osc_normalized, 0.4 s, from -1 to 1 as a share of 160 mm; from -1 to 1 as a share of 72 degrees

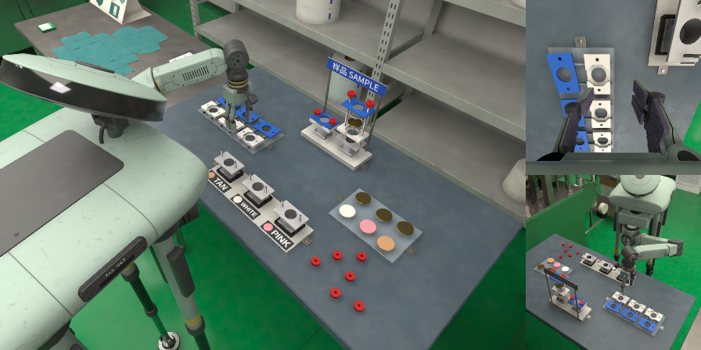R 644 111 105, -1 0 -100, -98 21 1, 62. Base. Camera -110 -538 899, 55 40 -73, 59 -81 0

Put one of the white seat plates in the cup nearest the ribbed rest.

[0.253, 0.432, -0.153, 0.000, 0.000, 0.000, -0.04, 0.000, 0.000, 0.000]
